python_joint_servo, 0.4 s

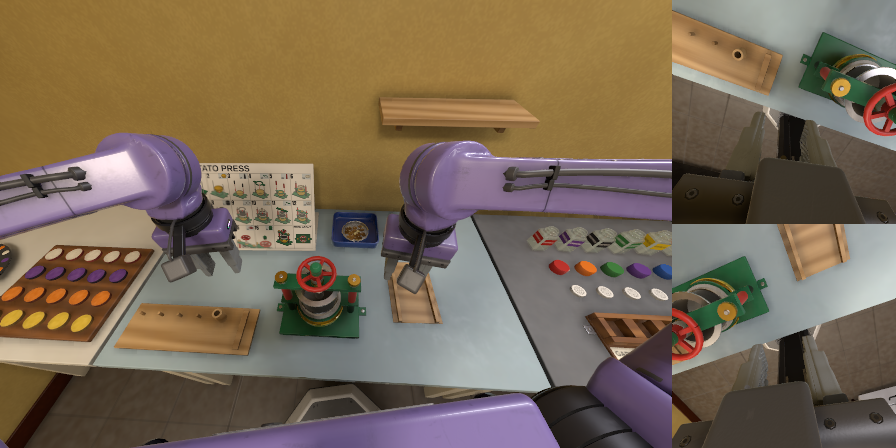R joints 149 52 62 134 -20 -101 122, 314 -148 307, 0 0 -100, -33 -94 0, 39. L joints 141 55 65 127 -24 -108 100, 365 177 308, 0 0 -100, 3 -100 0, 39. Torso joints 756. Base. Head -6 49. Camera 128 -8 669, 66 -7 -75, -11 -99 0
right.servo_j([2.601, 0.903, 1.089, 2.344, -0.345, -1.754, 2.122])
right.gripper.move(0.039)
left.servo_j([2.454, 0.965, 1.126, 2.210, -0.411, -1.877, 1.752])
left.gripper.move(0.039)
torso.move(0.756)
base.move(0.000, 0.000, 0.000)
head.move(-0.107, 0.850)

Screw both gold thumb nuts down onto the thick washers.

finish()
